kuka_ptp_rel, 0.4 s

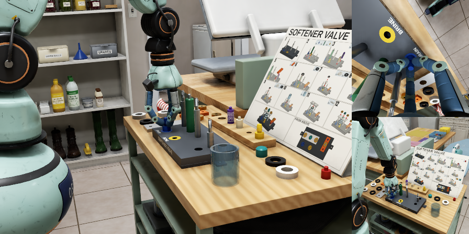R joints -19 14 131 -4 28 -94, 325 121 51, 0 1 -100, -46 89 1, 7, tips 0 -11 146, 11 6 145, -10 5 145. Torso joints 286. Base. Camera 174 -890 340, 16 95 -26, 98 -19 -5

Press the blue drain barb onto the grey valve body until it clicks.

PTP_REL {A1 -0.12, A2 -1.92, A3 -0.14, A4 0.30, A5 2.03, A6 -0.22}
GRIP(0.0)
